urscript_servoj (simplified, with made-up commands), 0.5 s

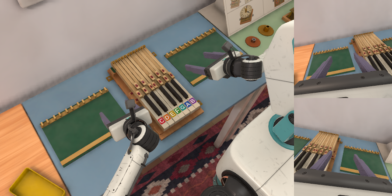R joints 58 37 -57 140 25 -109 -110, 480 -144 1030, 80 0 -60, 0 -100 0, 90. L joints 68 71 -65 138 43 -70 -117, 507 235 1028, 79 -12 -60, -14 -99 0, 90. Torso joints 354. Base. Camera 72 448 1870, 41 -33 -85, -63 -78 0
right: servoj([1.0169, 0.6397, -0.9916, 2.4501, 0.4424, -1.9098, -1.9179])
right: rq_move(76)
left: servoj([1.1875, 1.2346, -1.1306, 2.4139, 0.7471, -1.2258, -2.0448])
left: rq_move(75)
set_torso([0.354])
set_base([0.000, 0.000, 0.0000])

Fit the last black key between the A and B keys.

halt
